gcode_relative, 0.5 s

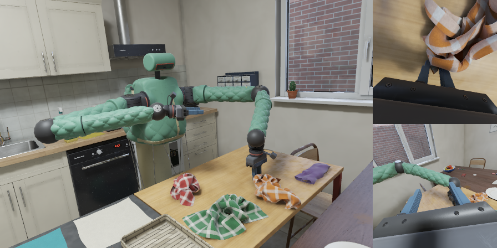R 624 -133 499, 50 86 -9, 87 -50 0, 69. L 836 35 143, 0 1 -100, 0 -100 -1, 24. Base. Camera 1498 -898 707, -77 60 -23, 63 78 -8

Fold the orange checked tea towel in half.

T2 G91 G1 X-0.1 Y-0.1 Z-0.5 A-0.4 B0.0 C0.0 S16.0
